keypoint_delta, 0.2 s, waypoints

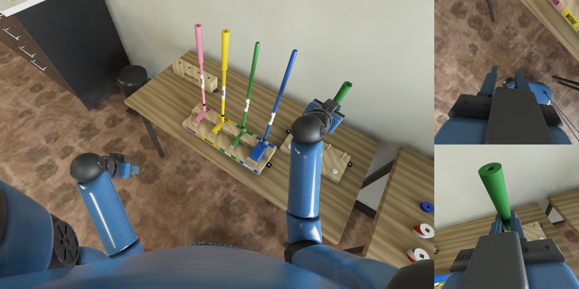R 366 518 456, 64 38 67, 72 0 -69, 19. L -308 684 317, 4 91 41, 99 0 -11, 40. Base. Camera 872, 0 85 52, 100 0 0

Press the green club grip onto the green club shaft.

R455453491515497486488497511 L500500500
